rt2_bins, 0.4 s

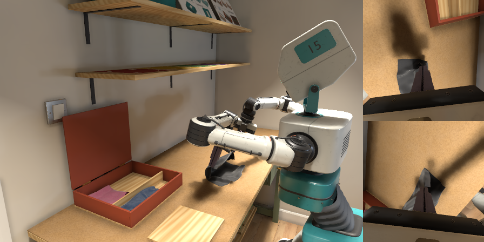R 441 -90 106, 27 19 -94, -86 -40 -33, 2. L 449 99 86, 35 -6 -93, 94 5 35, 2. Base. Camera -179 1092 596, 62 -75 -25, -77 -63 -1

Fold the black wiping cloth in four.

0 111 126 122 121 130 140 248 119 126 124 127 131 122 248 128 128 128
